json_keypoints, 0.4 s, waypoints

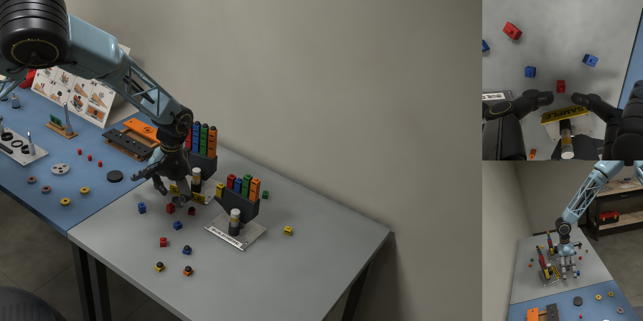R 638 -33 53, -2 4 -100, -48 88 5, 28, tips 0 -27 158, 30 125 157, 0 25 160, -30 125 157. Base. Camera 399 -1164 1022, 30 76 -58, 94 -32 7
{"arm": {"points": [640.4, -38.6, 173.3, 649.5, -54.6, 52.3, 626.5, -12.3, 54.6], "thumb": [0.0, -26.7, 157.7], "index": [30.3, 124.6, 157.1], "middle": [0.0, 24.8, 160.1], "ring": [-30.3, 124.7, 156.8]}, "base": [0.0, 0.0, 0.000]}

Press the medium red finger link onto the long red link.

{"arm": {"points": [639.6, -39.3, 164.8, 648.8, -54.7, 43.7, 625.9, -12.4, 46.2], "thumb": [0.0, -26.5, 157.4], "index": [30.3, 124.3, 157.8], "middle": [0.0, 24.8, 159.2], "ring": [-30.3, 124.2, 156.8]}}
